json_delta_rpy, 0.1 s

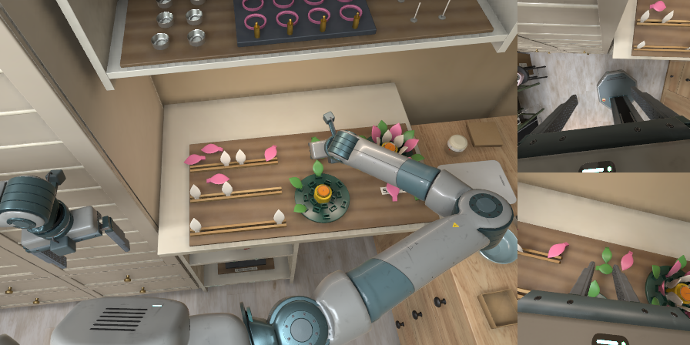R 603 -506 99, 57 -4 -82, -8 -100 0, 43. L 344 139 322, 0 0 -100, 0 -100 0, 128. Base. Camera -17 -174 1120, 50 -10 -86, -26 -97 -4

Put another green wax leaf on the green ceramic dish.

{"right": {"position": {"x": 9.5, "y": -2.4, "z": -13.5}, "rotation": {"roll": 0.0, "pitch": 0.4, "yaw": 1.0}}}
